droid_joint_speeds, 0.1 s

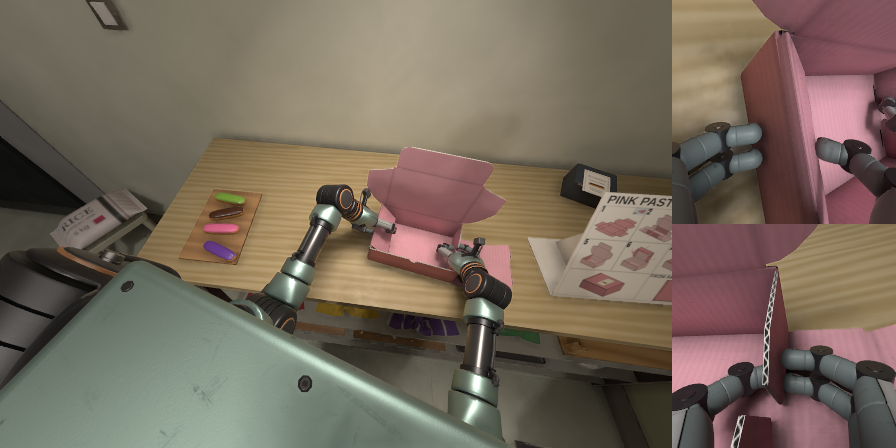R joints 2 -7 89 11 -40 73, 611 -142 18, 78 21 -59, 19 -98 -9, 0, tips 0 -10 129, 12 6 130, -12 6 131. L joints 12 -7 89 23 -78 89, 566 82 36, 36 -49 -79, -12 -87 48, 41, tips 0 33 131, 12 -25 130, -12 -25 131. Torso joints 766. Base. Camera 115 30 696, 52 23 -82, 41 -91 0

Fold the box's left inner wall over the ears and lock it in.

[0.00, -0.01, 0.00, -0.01, 0.00, 0.00, 1.00, 0.000, 0.000, 0.000, 0.000, 0.000, 0.000, 0.000, 0.000, 0.000, 0.01, 0.02, -0.05, -0.01, 0.03, -0.04, 0.72, 0.000, -0.012, -0.012, 0.000, -0.011, 0.004, 0.000, 0.000, 0.000, 0.000, 0.000, 0.000, 0.00]
